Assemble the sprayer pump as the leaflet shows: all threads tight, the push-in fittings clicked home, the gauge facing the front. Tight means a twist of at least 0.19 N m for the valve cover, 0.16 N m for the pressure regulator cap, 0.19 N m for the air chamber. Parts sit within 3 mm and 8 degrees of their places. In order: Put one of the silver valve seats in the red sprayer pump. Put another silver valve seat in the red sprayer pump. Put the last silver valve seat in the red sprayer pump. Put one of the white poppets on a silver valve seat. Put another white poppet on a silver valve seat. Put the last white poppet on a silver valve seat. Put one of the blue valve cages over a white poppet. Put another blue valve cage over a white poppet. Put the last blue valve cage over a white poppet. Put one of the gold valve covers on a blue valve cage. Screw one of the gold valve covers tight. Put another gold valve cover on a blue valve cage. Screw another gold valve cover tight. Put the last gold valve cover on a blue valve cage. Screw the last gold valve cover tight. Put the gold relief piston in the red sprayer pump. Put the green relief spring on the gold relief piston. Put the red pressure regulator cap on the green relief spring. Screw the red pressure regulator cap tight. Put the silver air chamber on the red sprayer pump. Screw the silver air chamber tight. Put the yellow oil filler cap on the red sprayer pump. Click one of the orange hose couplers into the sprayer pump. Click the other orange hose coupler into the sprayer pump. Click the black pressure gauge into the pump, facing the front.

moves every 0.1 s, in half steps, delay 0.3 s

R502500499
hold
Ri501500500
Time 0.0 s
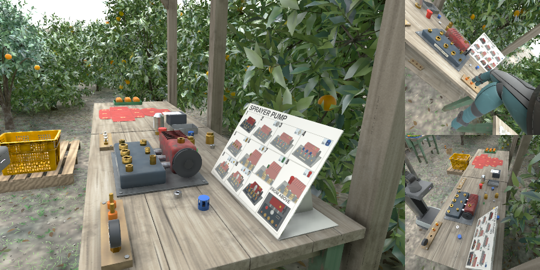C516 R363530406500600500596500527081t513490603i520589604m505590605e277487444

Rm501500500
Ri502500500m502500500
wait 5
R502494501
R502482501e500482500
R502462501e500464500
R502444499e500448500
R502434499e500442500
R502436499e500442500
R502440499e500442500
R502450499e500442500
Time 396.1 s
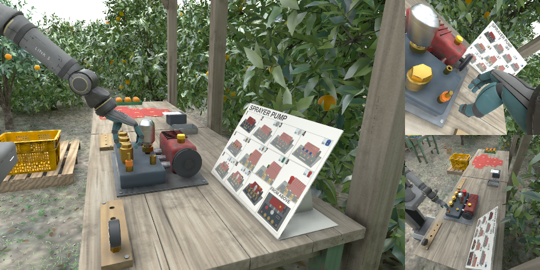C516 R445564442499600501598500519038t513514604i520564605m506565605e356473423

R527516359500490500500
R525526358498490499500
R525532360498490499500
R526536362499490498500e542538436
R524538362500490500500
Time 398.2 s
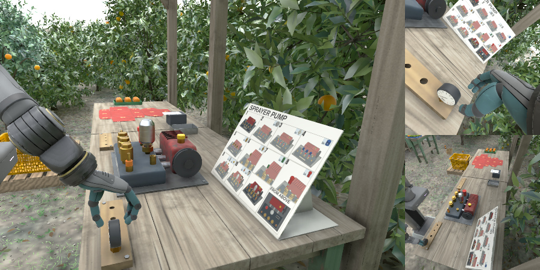C516 R459579367499600500594500535038t513514604i520564605m506565605e375495387

R496518514
hold
hold
hold
hold
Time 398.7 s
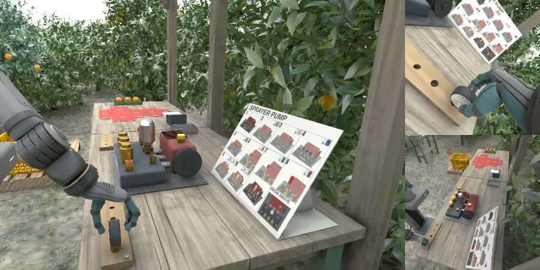C516 R457587372500600500594500535038t513514604i520564605m506565605e375495387

Rt500505500i500496500m499496500
hold
Ri500496500m500496500
Rt500504500i500496500m500496500
Rt500504500i500496500m500496500
Ri500496500m500496500
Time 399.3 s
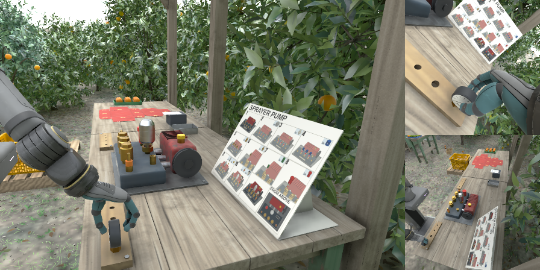C516 R457587373500600500594500535030t513518604i520560605m505561605e375495387

Rt500504500i500496500m500496500
Rt500504500i500496500m500496500
Rt500504500i500496500m500496500
Rt500499500i500501500m500496500
Rt500504499i500499500m500499500
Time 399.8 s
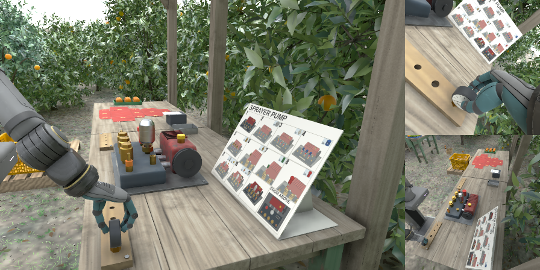C516 R457587373500600500594500535020t513522605i520555605m505555605e375495387

R500500500t501513496i499495498m500496498
Rt502522493i499490497m500493496
Rt502522493i499490497m499491496
R500482500i499490497
R501452502
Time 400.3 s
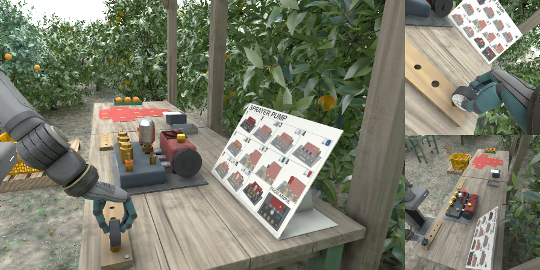C516 R457587372500600500594500535017t513524604i520554605m506554605e375495387

R501424518t501520493i498489497m500490496
R503406549500502500500
R502406582500504500500
R504414611500506500500
R505428627
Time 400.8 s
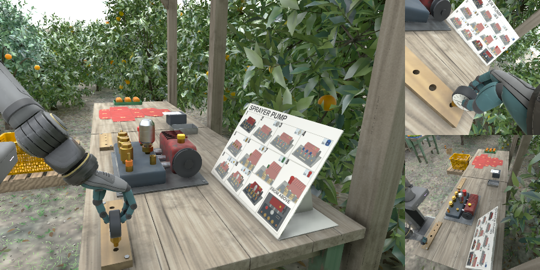C516 R457578375500600500594500535017t513525604i520554605m505554605e372490390

R505442636500504500500
R504456642
R503466645
R504474646
R502482649
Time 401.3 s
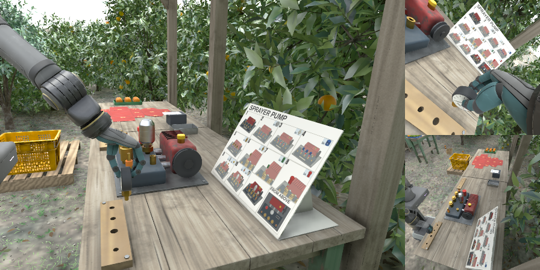C516 R458564399500600500595500532017t513525604i520554605m506554605e367480404

R502488649500498500500
R503492651500496500500
R505494650500494500500
R505498650
R504502648500496500500
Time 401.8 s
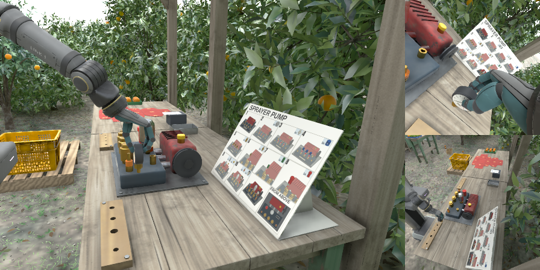C516 R458560428500600500595500533017t513525604i520554605m506554605e365477417

R504504648
R501508639
R502512624
R501514593
R501510556
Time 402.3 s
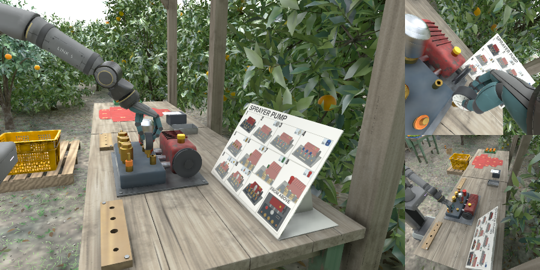C516 R459561458500600499594500535017t513525604i520554605m506554605e367480430

R501504525
hold
hold
hold
hold
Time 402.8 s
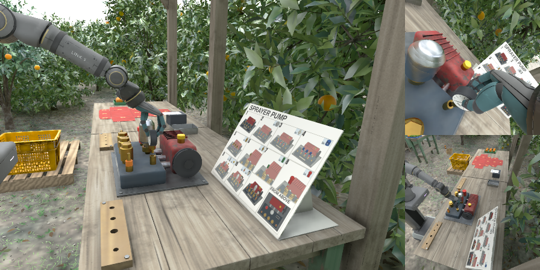C516 R459563470500600499594500535017t513525604i520554605m506554605e368483437

hold
R499498498t503520493
R499498496
hold
R501498498
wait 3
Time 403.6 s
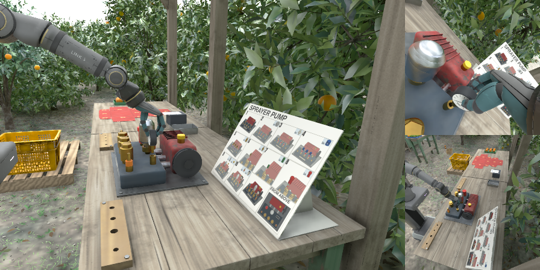C516 R459563470500600499594500535017t514525604i520554605m506554605e368483437

R499508498502498499500t502524490i498487495m499489495
R497516497503496497500t503527489i498486495m499488495
R497522497t503528488i498484494m499486494
R499524498
R500522500
R500522500
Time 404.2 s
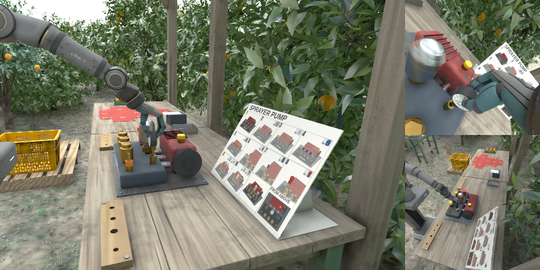C516 R459565470501600501593499536016t514525604i520554605m505553605e369483436

R499524498
R499526498
R501524498
R499528498
R500530500
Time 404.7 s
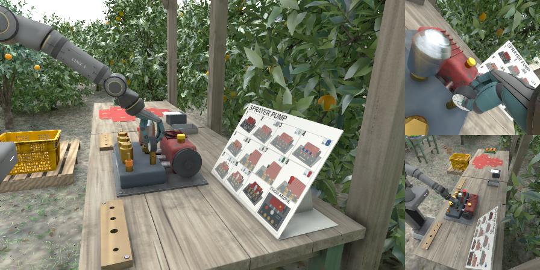C516 R459569470502600501593498537016t513525604i521553605m505553605e370484436

R500532500
R500532500
hold
hold
R498512499
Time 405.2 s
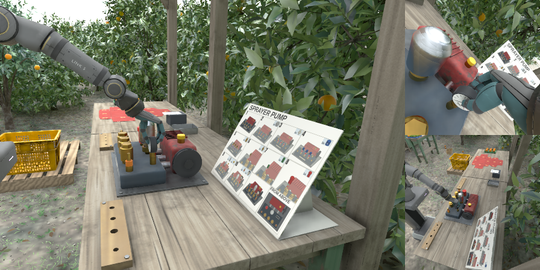C516 R459570470503600502593497537016t513524604i521553605m505553604e371485436

R498498499
R498492499
R498488499
hold
hold
hold
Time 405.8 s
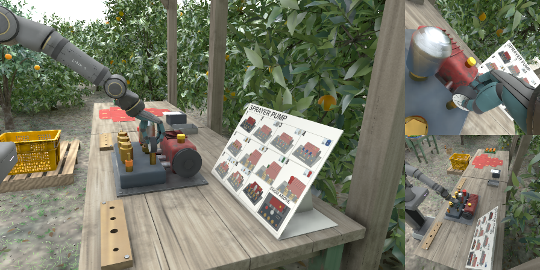C516 R459569470502600501593498537016t513524604i521553605m505553604e370484436

R498496501t502522492i498489497m499489496
R498498501t500508498i499496499m500496499
Rt500499500i500501500m500501500
Rt500499500
Rt500498500i500502500m500502500
R499496498t500498500i500502500m500502500
R499472498501498502500t500494500i500505500m500505500
